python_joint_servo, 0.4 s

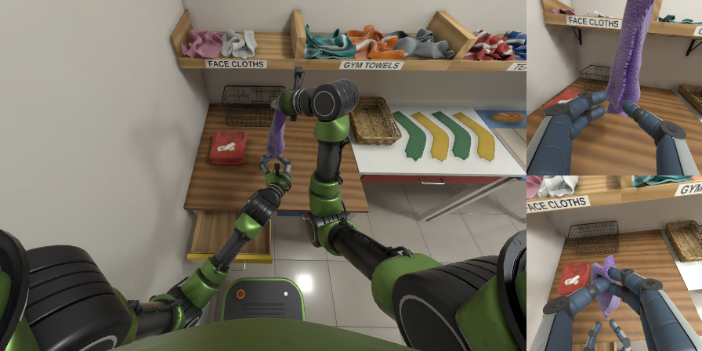R joints -11 28 128 31 -100 105, 630 -82 1226, 75 -2 -66, -2 -100 0, 0, tips 0 -15 142, 12 0 146, -12 -3 144. L joints -40 -7 114 -12 -25 107, 565 -39 1040, 98 10 -16, 10 -100 -1, 21, tips 0 19 144, 12 -19 146, -12 -20 146. Torso joints 647. Base. Head 0 57. Camera 103 0 1639, 54 0 -84, 0 -100 0
right.servo_j([-0.188, 0.493, 2.230, 0.542, -1.746, 1.837])
right.gripper.move(0.000)
right.move_thumb(0.000, -0.015, 0.142)
right.move_index(0.012, 0.000, 0.146)
right.move_middle(-0.012, -0.003, 0.144)
left.servo_j([-0.690, -0.115, 1.983, -0.204, -0.430, 1.865])
left.gripper.move(0.021)
left.move_thumb(0.000, 0.019, 0.144)
left.move_index(0.012, -0.019, 0.146)
left.move_middle(-0.012, -0.020, 0.146)
torso.move(0.647)
base.move(0.000, 0.000, 0.000)
head.move(0.000, 0.999)

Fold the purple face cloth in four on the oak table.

right.servo_j([-0.188, 0.492, 2.231, 0.542, -1.746, 1.837])
right.move_thumb(0.000, 0.007, 0.131)
right.move_index(0.012, -0.022, 0.133)
right.move_middle(-0.012, -0.020, 0.133)
left.servo_j([-0.645, -0.074, 1.933, -0.101, -0.416, 1.767])
left.gripper.move(0.027)
left.move_thumb(0.000, 0.023, 0.146)
left.move_index(0.012, -0.022, 0.147)
left.move_middle(-0.012, -0.021, 0.146)
head.move(0.000, 0.998)
